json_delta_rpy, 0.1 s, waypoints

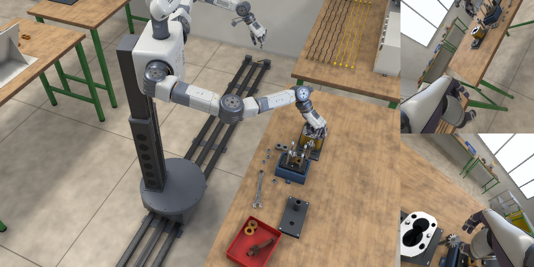R 777 -178 174, -2 -11 -99, 91 -42 3, 26, tips 15 26 124, 24 68 126, 6 68 125, -10 41 65, -22 39 59. L 478 465 218, 15 15 -98, -78 62 -2, 19, tips 15 -23 124, 15 -71 125, 7 -44 74, -10 -41 66, -21 -40 59. Base. Camera 497 -1351 1372, -14 67 -73, 98 18 -3

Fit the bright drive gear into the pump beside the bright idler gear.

{"right": {"position": {"x": -0.3, "y": -0.1, "z": -37.2}, "rotation": {"roll": 0.0, "pitch": 0.0, "yaw": -0.5}, "thumb": {"thumb_x": 0.1, "thumb_y": -0.1, "thumb_z": 0.0}, "index": {"index_x": 0.0, "index_y": 0.1, "index_z": 0.0}, "middle": {"middle_x": 0.0, "middle_y": 0.4, "middle_z": 1.0}, "ring": {"ring_x": 0.0, "ring_y": 0.1, "ring_z": -0.3}, "little": {"little_x": 0.3, "little_y": 0.0, "little_z": 0.0}}, "left": {"position": {"x": 0.0, "y": 0.2, "z": -0.1}, "rotation": {"roll": 0.1, "pitch": -0.3, "yaw": 0.0}, "thumb": {"thumb_x": 0.2, "thumb_y": -0.5, "thumb_z": 0.0}, "index": {"index_x": -0.1, "index_y": 0.2, "index_z": 0.0}, "middle": {"middle_x": 0.0, "middle_y": -0.1, "middle_z": 0.2}, "little": {"little_x": -0.7, "little_y": 0.0, "little_z": -0.1}}, "base": {"forward": 0.1, "left": 0.4, "turn_left": 0.0}}
